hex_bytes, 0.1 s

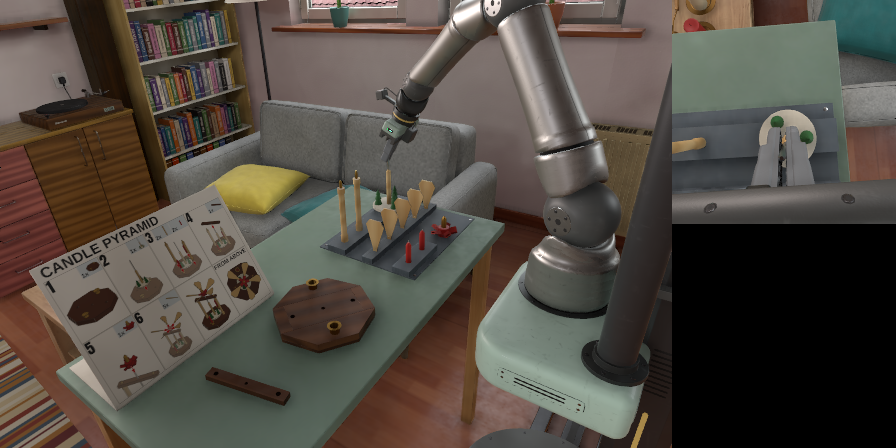R 106 469 1223, -34 90 25, 60 0 80, 4. Base. Camera 642, -4 48 88, 100 7 0

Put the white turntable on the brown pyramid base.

82C8007A4800800800FFF800800800
